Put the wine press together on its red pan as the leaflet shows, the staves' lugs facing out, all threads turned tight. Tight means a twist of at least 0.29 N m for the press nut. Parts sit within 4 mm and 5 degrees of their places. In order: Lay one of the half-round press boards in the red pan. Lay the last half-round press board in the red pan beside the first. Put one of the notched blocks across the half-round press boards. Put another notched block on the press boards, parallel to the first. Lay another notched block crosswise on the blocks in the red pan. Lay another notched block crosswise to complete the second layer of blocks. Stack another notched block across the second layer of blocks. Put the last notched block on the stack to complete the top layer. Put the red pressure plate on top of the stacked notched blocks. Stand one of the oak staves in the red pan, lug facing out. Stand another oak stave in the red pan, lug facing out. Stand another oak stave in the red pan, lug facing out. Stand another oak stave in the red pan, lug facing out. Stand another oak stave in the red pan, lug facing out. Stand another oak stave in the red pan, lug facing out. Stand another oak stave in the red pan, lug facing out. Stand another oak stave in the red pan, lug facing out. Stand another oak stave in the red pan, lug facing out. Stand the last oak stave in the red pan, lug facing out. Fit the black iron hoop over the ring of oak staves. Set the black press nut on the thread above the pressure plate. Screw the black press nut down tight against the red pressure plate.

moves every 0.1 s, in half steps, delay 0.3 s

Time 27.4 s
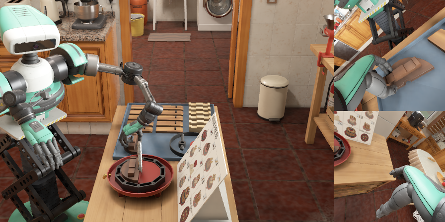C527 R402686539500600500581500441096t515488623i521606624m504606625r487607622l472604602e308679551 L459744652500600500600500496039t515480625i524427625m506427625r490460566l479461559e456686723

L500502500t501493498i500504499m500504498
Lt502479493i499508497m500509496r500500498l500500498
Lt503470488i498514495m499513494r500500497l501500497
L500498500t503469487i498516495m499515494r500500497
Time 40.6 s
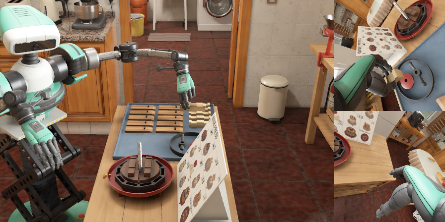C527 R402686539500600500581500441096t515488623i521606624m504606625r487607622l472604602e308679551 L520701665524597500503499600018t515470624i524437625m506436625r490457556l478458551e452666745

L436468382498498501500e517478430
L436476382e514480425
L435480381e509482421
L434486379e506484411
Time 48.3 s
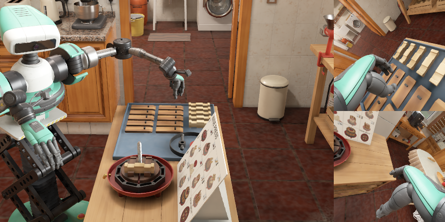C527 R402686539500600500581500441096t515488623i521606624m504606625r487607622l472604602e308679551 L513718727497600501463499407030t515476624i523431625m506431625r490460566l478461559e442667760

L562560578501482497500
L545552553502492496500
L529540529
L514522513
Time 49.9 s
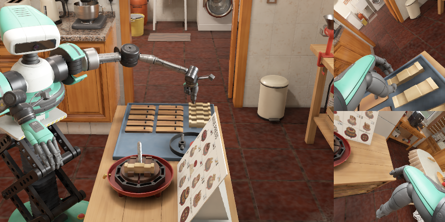C527 R402686539500600500581500441096t515488623i521606624m504606625r487607622l472604602e308679551 L534739757499600500497500400030t515476624i523431625m506431625r490460566l478461559e451671746

L496528498
L498518501
hold
hold
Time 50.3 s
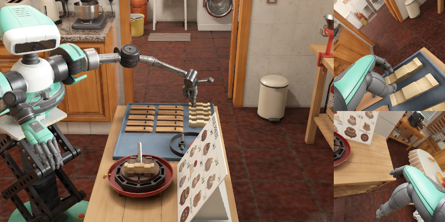C527 R402686539500600500581500441096t515488623i521606624m504606625r487607622l472604602e308679551 L533744756500600500497500400030t515476624i523431625m506431625r490460566l478461559e451672746

hold
L500500500t500495500i500504500m500505500
hold
Lt500495500i500504500m500505500
Lt500496500i500504500m500505500
Lt501495499i500502500m500503499
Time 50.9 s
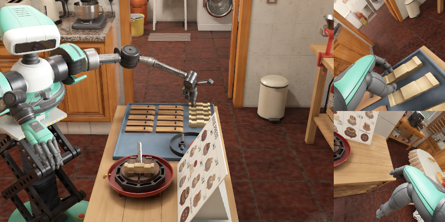C527 R402686539500600500581500441096t515488623i521606624m504606625r487607622l472604602e308679551 L533745756500600500497500400028t515475624i523432625m506432625r490460566l478461559e451673746

Lt502482494i499507497m500508496r500499498l501500499
Lt503471488i498513495m500513493r500500497l501500497
Lr500500497
L499490498t503472489i498514496m499514494r500500497l501500497
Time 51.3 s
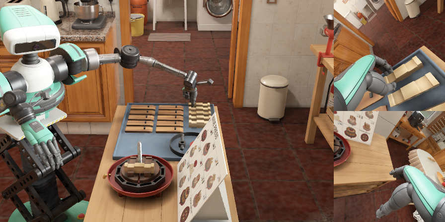C527 R402686539500600500581500441096t515488623i521606624m504606625r487607622l472604602e308679551 L533745756500600500497500400021t515472625i523435626m506436626r490460566l478461559e451673746

L498474497t503471488i499515495m499515493r500500497
L492454482500504500500r500500497l500500498
L484438456500510500500t502473489i498514495m499514494r500500497l500500498
L474436425500520500500
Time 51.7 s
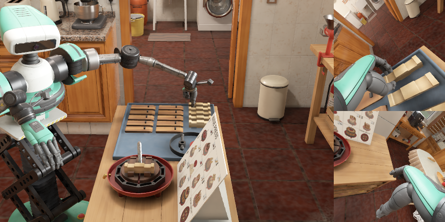C527 R402686539500600500581500441096t515488623i521606624m504606625r487607622l472604602e308679551 L533745756500600500497500400018t515469624i523435625m507436625r490460562l479461556e451673746

L465444400501534502500t502475490i498512496m498513494r500499498l500499498e486476524
L460454389501550502500m499513495
L459464387501562502500t502476491r499499498
L460474392499568503500l500499499
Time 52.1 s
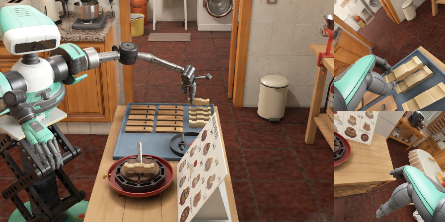C527 R402685539500600500581500441096t515488623i521606624m504606625r487607622l472604602e308679551 L530734747500600500490500401018t515469624i523436625m507436625r491460559l479460553e448669751

L464478396498572501500r499499499
L466480399498572501500
L465482400500572500500
L465484400500572500500t502477491i498511496r500498499
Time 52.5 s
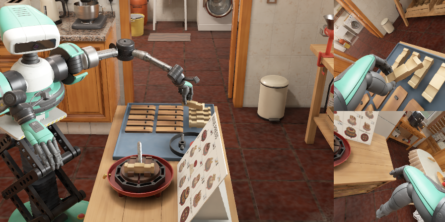C527 R402686539500600500581500441096t515488623i521606624m504606625r487607622l472604602e308679551 L522726724500600501451500413018t515469624i524436625m506436625r490459557l479459552e445667756

L465488400500572500500
L466488399498572501500
L464488398498572501500
L464490398498572501500t502475490i499512496e511490487
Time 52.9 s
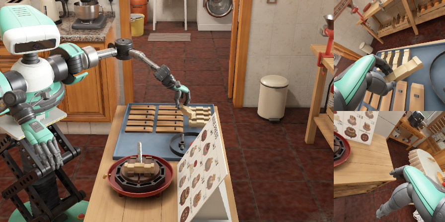C527 R402686539500600500581500441096t515488623i521606624m504606625r487607622l472604602e308679551 L516723703500600501414500448018t515469624i523436625m506436625r490458556l478459551e443667758

L464492398500572500500
L466490399498572501500
L466494399498572501500
L466494399498570501500
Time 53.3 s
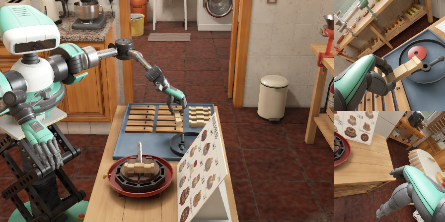C527 R402686539500600500581500441096t515488623i521606624m504606625r487607622l472604602e308679551 L509721682499600501400499497018t515469624i523436625m506436625r490457556l478459551e444666757

L465494397498570501500
L465494397498572501500
L465494397498572501500e527490440
L465496397498572501500e526488434
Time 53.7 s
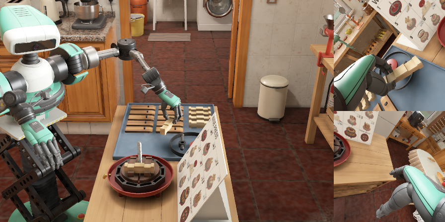C527 R402686539500600500581500441096t515488623i521606624m504606625r487607622l472604602e308679551 L503719661500600502412499547018t515469624i523436625m506436625r490457556l478459551e448665751

L467496396497572499500
L464500391498568501500
L461502382498564501500
L459502378498554501500
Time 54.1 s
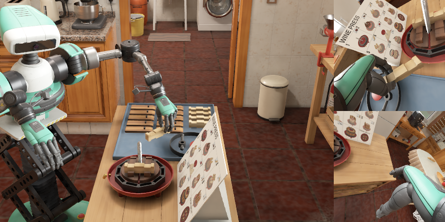C527 R402686539500600500581500441096t515488623i521606624m504606625r487607622l472604602e308679551 L496718640499600502446498584018t515469624i523436625m506436625r490457556l478459551e454663739

L460504384498538501500e505508390
L466506406500524500500
L476506435499512498500
L485508458497504499500
